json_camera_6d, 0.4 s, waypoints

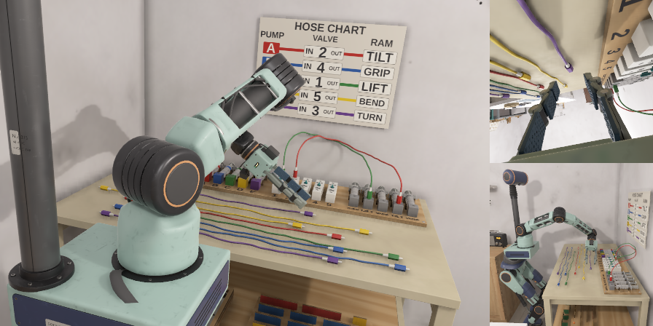R 159 98 1178, 73 68 -7, 33 -25 91, 49. Camera 1295, 7 -95 -31
{"arm": {"position": [0.159, 0.098, 1.178], "rotation": [-0.603, 0.686, 0.408, 0.330, -0.252, 0.910], "gripper": 0.049}}

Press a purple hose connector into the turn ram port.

{"arm": {"position": [0.164, 0.108, 1.179], "rotation": [-0.607, 0.689, 0.396, 0.307, -0.257, 0.917], "gripper": 0.029}}
